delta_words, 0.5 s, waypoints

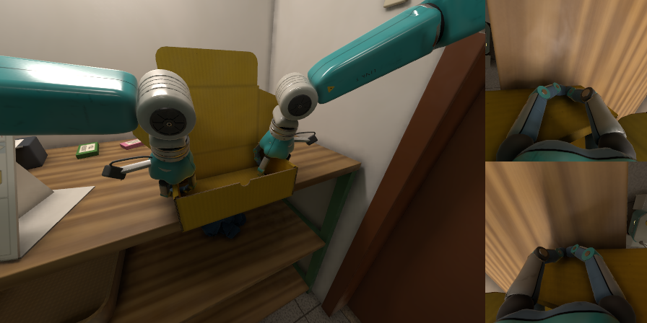R 75 233 407, -12 93 34, -61 20 -76, 24, tips 0 -7 122, 8 0 122, 0 31 122, -28 0 123. L -157 225 304, -26 89 36, -95 -31 9, 7, tips 0 5 123, 8 0 122, 0 -15 123, -23 0 125. Base. Head -16 28. Camera 1103, 0 46 89, 100 0 0

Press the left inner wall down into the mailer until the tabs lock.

R right 1 down 17 tipaway 1 cw 1 tipleft 1 close 1t500501499i493500497m500501500r507500498 L left 2 up 8 away 2 tipaway 4 ccw 4 close 7t501478483i471501476m501531478r534501479 B500500500
